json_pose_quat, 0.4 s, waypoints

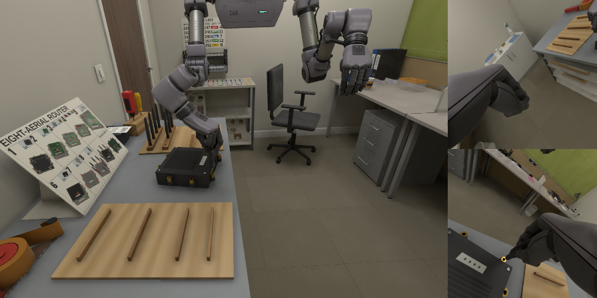R 540 -150 1005, 0 4 -100, 11 99 4, 5, tips 15 38 124, 21 57 125, 5 58 125, -12 42 56, -28 39 51. L 468 280 1167, 1 0 -100, -97 25 -1, 0, tips 14 -39 124, 21 -48 125, 5 -49 125, -11 -51 122, -29 -52 109. Base. Camera 1220 -70 1366, -88 -4 -47, -3 100 -3
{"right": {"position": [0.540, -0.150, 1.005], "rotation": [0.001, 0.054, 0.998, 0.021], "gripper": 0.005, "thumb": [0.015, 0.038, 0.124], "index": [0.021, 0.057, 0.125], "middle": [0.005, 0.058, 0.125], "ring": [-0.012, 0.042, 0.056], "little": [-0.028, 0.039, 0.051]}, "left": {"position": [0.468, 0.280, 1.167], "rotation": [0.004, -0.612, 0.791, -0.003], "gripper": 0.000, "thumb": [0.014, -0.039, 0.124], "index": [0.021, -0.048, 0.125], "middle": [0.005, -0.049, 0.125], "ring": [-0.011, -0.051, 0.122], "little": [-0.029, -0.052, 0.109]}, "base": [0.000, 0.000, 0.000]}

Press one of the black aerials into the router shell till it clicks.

{"right": {"position": [0.539, -0.150, 0.988], "rotation": [0.000, 0.064, 0.998, 0.017], "gripper": 0.000, "thumb": [0.020, 0.071, 0.106], "index": [0.020, 0.040, 0.118], "middle": [0.005, 0.041, 0.116], "ring": [-0.011, 0.041, 0.057], "little": [-0.027, 0.039, 0.051]}, "left": {"thumb": [0.015, -0.042, 0.123], "index": [0.020, -0.051, 0.125], "middle": [0.005, -0.049, 0.124], "ring": [-0.012, -0.051, 0.122]}}
